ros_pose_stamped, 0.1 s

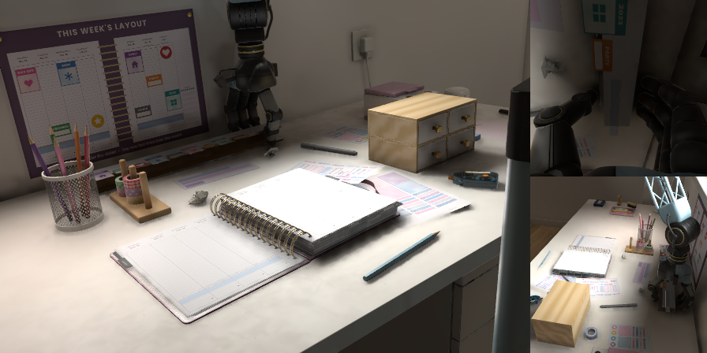R 718 -466 27, 2 -1 -100, 97 -22 2, 70, tips 0 -48 176, 30 45 178, 0 45 178, -30 45 178. Base. Camera -101 385 361, 65 -68 -36, -74 -66 -9
pose: {position: {x: 0.7182, y: -0.4661, z: 0.0268}, orientation: {x: 0.782, y: 0.623, z: 0.005, w: 0.008}}
gripper: {position: 0.0701}
thumb: {thumb_x: 0.0000, thumb_y: -0.0481, thumb_z: 0.1758}
index: {index_x: 0.0303, index_y: 0.0453, index_z: 0.1777}
middle: {middle_x: 0.0000, middle_y: 0.0453, middle_z: 0.1777}
ring: {ring_x: -0.0303, ring_y: 0.0453, ring_z: 0.1777}
base: {forward: 0.0000, left: 0.0000, turn_left: 0.000}

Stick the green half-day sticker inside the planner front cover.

pose: {position: {x: 0.7188, y: -0.4667, z: 0.0274}, orientation: {x: 0.782, y: 0.623, z: 0.005, w: 0.009}}
gripper: {position: 0.0679}
thumb: {thumb_x: 0.0000, thumb_y: -0.0461, thumb_z: 0.1758}
index: {index_x: 0.0303, index_y: 0.0433, index_z: 0.1778}
middle: {middle_x: 0.0000, middle_y: 0.0433, middle_z: 0.1778}
ring: {ring_x: -0.0303, ring_y: 0.0433, ring_z: 0.1778}
